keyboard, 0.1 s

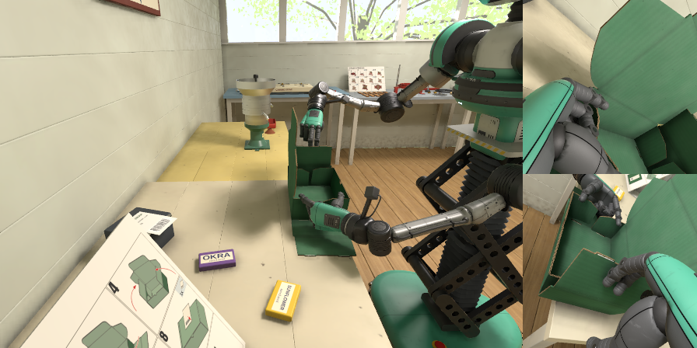R 190 338 1024, -3 99 -10, -31 -11 -94, 60, tips 15 9 124, 25 86 126, 6 83 125, -10 40 66, -21 39 59. L 159 396 748, 2 6 100, 100 0 -2, 69, tips 21 13 122, 15 -97 126, 6 -43 74, -10 -40 67, -22 -39 60. Base. Camera 470, -1 40 92, 100 1 0

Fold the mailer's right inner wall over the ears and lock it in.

R> a3 f1 s12 k1 q4 index 0 -1 0 L> x3 thumb 1 -1 0
